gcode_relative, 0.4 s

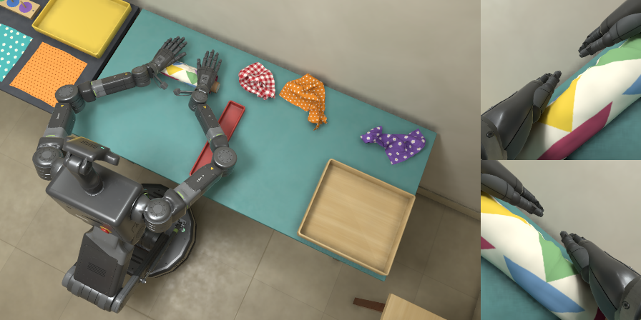R 740 -56 4, 51 11 -86, 84 18 52, 30, tips 56 104 75, 26 144 97, 4 153 102, -18 145 97, -39 121 88. L 741 107 5, 50 -11 -86, -84 17 -52, 29, tips 56 -104 74, 27 -143 97, 4 -153 102, -18 -145 98, -40 -122 85. Base. Camera -1 -554 1626, 26 11 -96, 42 -91 1

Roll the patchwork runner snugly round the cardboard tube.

T1 G91 G1 X0.4 Y-0.5 Z-2.9
T2 G91 G1 X0.0 Y-0.5 Z-3.6 A0.0 B0.1 C-0.5 S29.3
